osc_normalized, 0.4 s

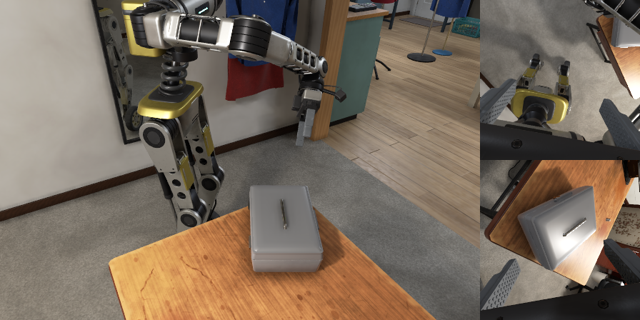R 476 -226 965, 0 -71 -71, 19 -70 69, 110. L 276 -41 1334, 0 0 -100, 0 -100 0, 110. Camera 530 -1071 1465, -22 79 -57, 96 27 0

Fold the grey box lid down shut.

done
